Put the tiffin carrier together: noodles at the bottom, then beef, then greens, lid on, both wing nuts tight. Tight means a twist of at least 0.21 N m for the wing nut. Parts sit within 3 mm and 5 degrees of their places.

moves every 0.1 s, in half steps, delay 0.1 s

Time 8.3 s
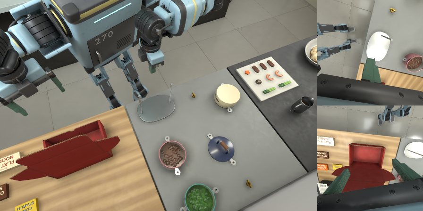C562 R411625321500600499574500567110e344606324 L491651369500600500541500409000e547606424

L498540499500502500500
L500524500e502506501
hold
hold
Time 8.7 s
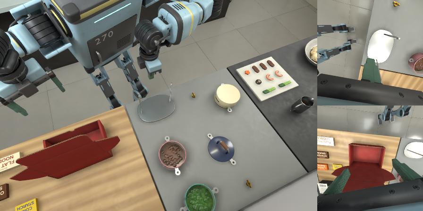C562 R412625321500600499574500567110e344606324 L490660369500600500539500408000e547610423

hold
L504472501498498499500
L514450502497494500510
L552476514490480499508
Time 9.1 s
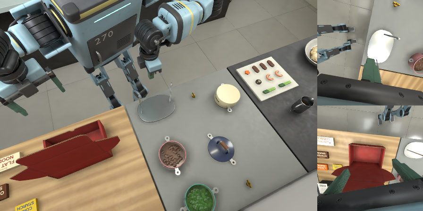C562 R412625320500600500574500567110e344606324 L490658369500600499540500408000e547609423

L591518524483464501507
L611540528479458503500
L614544528478458504509e561532612
L611546528479458506500e550534616
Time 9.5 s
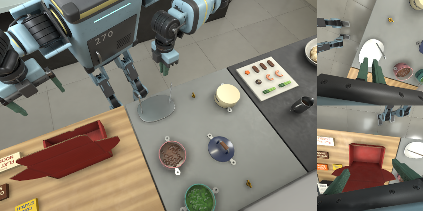C562 R412625321500600500574500567110e344606324 L507658373500599488559490420012e557611438

L609546527479458508506e537538615
L609542527479458508500
L611544528478458510506
L611544528478458513500
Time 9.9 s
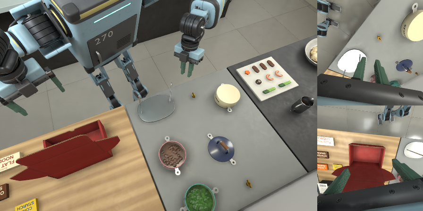C562 R411625321500600499574500567110e344606324 L532668379501596473582483445023e566619464

L612544527478460513505
R500500500 L611544525477460514500
L609544527477462517505
L608542525479464518500e489514565
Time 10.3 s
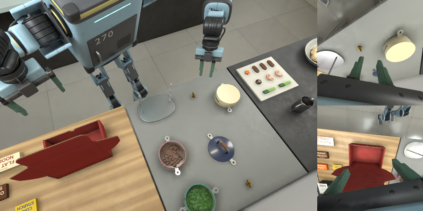C562 R412625321500600499574500567110e344606324 L556678385502590457596486475034e567627486

L601540524480466517503e489510549
L581540520482472514500e491510535
L559544515488480511500e493516520
L532544506495490506500e496518505
